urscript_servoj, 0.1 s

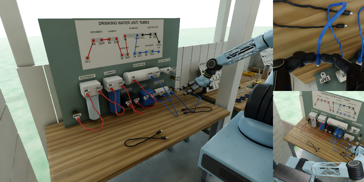R joints 90 60 59 106 -46 37 -77, 577 -445 105, 34 17 -92, 40 86 31, 9, tips 0 -18 157, 30 122 159, 0 14 159, -30 126 156. Torso joints 535. Base. Camera 8 627 636, 71 -58 -39, -64 -76 -3
servoj([1.5772, 1.0403, 1.0241, 1.8473, -0.8075, 0.6385, -1.3413])
rq_move(241)
set_thumb([0.000, -0.018, 0.157])
set_index([0.030, 0.122, 0.159])
set_middle([0.000, 0.014, 0.159])
set_ring([-0.030, 0.126, 0.156])
set_torso([0.535])
set_base([0.000, 0.000, 0.0000])

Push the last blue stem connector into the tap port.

servoj([1.5127, 1.1520, 1.0099, 1.6943, -0.6727, 0.6653, -1.6219])
rq_move(255)
set_thumb([0.000, -0.003, 0.148])
set_index([0.030, 0.126, 0.155])
set_middle([0.000, -0.009, 0.144])
set_ring([-0.030, 0.126, 0.155])
set_base([0.000, 0.000, 0.0001])
